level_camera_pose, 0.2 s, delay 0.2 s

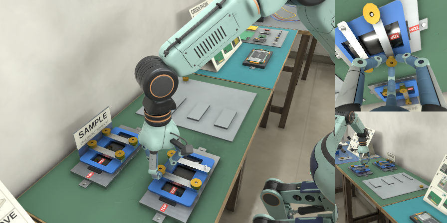R -29 498 490, 0 100 0, -97 0 -22, 25, tips 0 -21 146, 19 9 145, -17 11 146. Base. Camera 554, -1 56 83, 100 2 0
R493625372500600500403500478025t500500500i500500500m500500500 B500500500

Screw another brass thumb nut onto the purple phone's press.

R493625372500600500457500410023i499500499m502499499
